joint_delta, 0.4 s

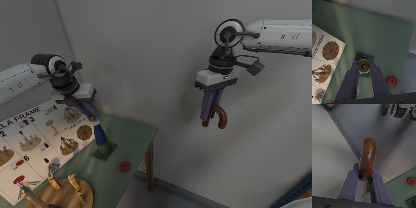R joints -25 116 35 109 -66 89 -148, 390 -372 305, 0 0 -100, 0 100 0, 22. L joints 94 1 -88 41 -89 74 14, 673 -8 244, 28 -22 -94, -45 -89 8, 24. Torso joints 372. Base. Camera 149 -41 601, 74 -39 -56, -46 -89 0

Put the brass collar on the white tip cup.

R500500500500500500500478 L489501496502497490501496 B500500500
